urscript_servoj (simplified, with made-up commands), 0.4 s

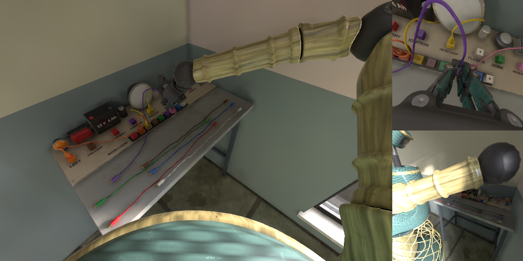R joints 114 22 65 110 -98 -41 44, 722 153 102, 36 44 -83, 77 -64 0, 11. Torso joints 569. Base. Camera 130 2 567, 68 2 -74, 3 -100 0
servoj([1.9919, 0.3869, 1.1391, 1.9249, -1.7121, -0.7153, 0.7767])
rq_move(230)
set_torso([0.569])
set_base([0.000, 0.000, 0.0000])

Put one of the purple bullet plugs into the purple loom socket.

servoj([1.9674, 0.3820, 1.1135, 1.9378, -1.7938, -0.6838, 0.8446])
rq_move(242)
